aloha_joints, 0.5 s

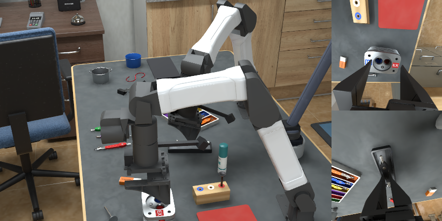R joints 49 19 101 52 101 52, 294 -34 35, 24 -3 -97, 8 100 -1, 12. L joints 1 26 73 82 92 0, 399 298 121, -1 3 -100, 1 100 3, 75. Camera 451 1118 815, -6 -86 -50, -100 7 -1
[0.020, 0.453, 1.269, 1.435, 1.599, 0.009, 1.00, 0.848, 0.326, 1.769, 0.907, 1.770, 0.912, 0.16]

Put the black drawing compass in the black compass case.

[0.020, 0.453, 1.269, 1.435, 1.599, 0.009, 1.00, 0.841, 0.351, 1.803, 0.854, 1.770, 0.912, 0.03]
